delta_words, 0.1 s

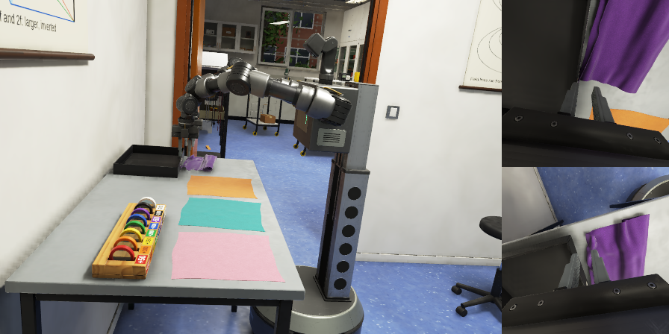R -261 390 1898, 0 100 0, 100 0 5, 21. L -251 391 1681, 0 100 0, 100 0 5, 24. Base. Camera 464, 2 25 97, 100 -9 0

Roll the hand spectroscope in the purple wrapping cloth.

R left 2 up 6 open 5 L left 2 up 6 near 1 tipaway 0 open 2 B500500500
